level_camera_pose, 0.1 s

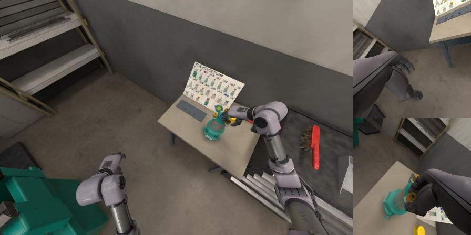R 294 591 299, 2 100 -1, -75 2 66, 28, tips 15 25 124, 22 68 125, 5 68 125, -11 40 62, -27 38 56. L -285 659 82, -5 100 -2, 12 -1 -99, 60, tips 15 -10 125, 24 -84 126, 5 -84 125, -14 -85 122, -36 -84 109. Base. Camera 1643, 0 87 49, 100 0 0
R573648325502600499425502566028t500500500i500500500m500500500r500500500l500500500 L429665270495600498512499401060t500500500i500500500m500500500r500500500l500500500 B500500500

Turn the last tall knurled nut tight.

R573647325501600500402501519021t500504501i500497500m500498501r500500503l500500503 L428665271495600498512499401060
